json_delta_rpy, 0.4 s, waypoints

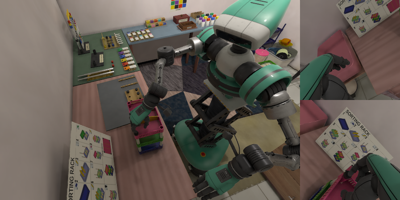R 605 111 263, 2 1 -100, 98 18 2, 21, tips 15 22 124, 15 72 125, 6 44 74, -10 40 65, -21 39 59. L 425 418 236, 0 -1 -100, -100 1 0, 96, tips 15 12 123, 21 -106 124, 4 -106 125, -13 -107 122, -28 -104 102. Base. Camera 667 486 907, -20 -62 -76, -94 35 -4

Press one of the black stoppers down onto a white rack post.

{"right": {"position": {"x": -1.5, "y": -2.2, "z": -22.4}, "rotation": {"roll": -0.4, "pitch": 0.9, "yaw": -0.1}, "grip": 0.22, "thumb": {"thumb_x": 0.1, "thumb_y": -0.1, "thumb_z": 0.0}, "index": {"index_x": -0.6, "index_y": -0.3, "index_z": 0.2}, "middle": {"middle_x": 0.0, "middle_y": 0.3, "middle_z": -0.2}, "ring": {"ring_x": 0.0, "ring_y": -0.2, "ring_z": -0.3}, "little": {"little_x": 0.3, "little_y": 0.0, "little_z": 0.1}}, "left": {"position": {"x": 1.2, "y": 0.0, "z": -0.7}, "rotation": {"roll": 0.0, "pitch": 0.1, "yaw": 0.0}}, "base": {"forward": 0.0, "left": 0.2, "turn_left": 0.0}}
